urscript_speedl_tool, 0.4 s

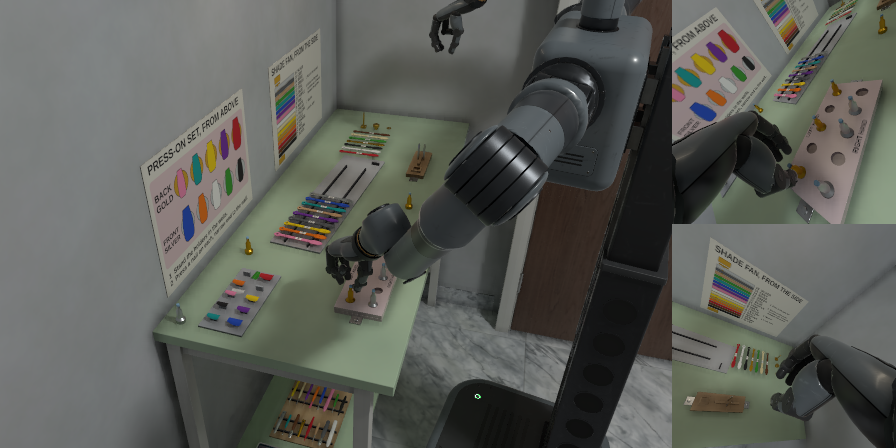R 294 438 1565, 1 100 0, -75 0 66, 22, tips 17 28 124, 25 66 125, 6 66 124, -13 40 66. L 27 724 916, -3 100 3, 64 4 -77, 22, tips 17 -27 124, 25 -66 125, 6 -66 125, -13 -40 66. Base. Camera 790, 0 54 84, 100 0 0

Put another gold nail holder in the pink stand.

speedl(in_tool([0.000, 0.000, 0.000, 0.00, 0.00, 0.00]), a=5) # right
rq_move(197) # right
set_thumb([0.000, 0.000, 0.000]) # right
set_index([0.000, 0.000, 0.000]) # right
set_middle([0.000, 0.000, 0.000]) # right
set_ring([0.000, 0.000, 0.000]) # right
speedl(in_tool([0.007, -0.075, -0.107, -0.01, -0.01, 0.05]), a=5) # left
rq_move(196) # left
set_thumb([0.000, 0.000, 0.000]) # left
set_index([0.000, 0.000, 0.000]) # left
set_middle([0.000, 0.000, 0.000]) # left
set_ring([0.000, 0.000, 0.000]) # left
set_base([0.000, 0.000, 0.000])
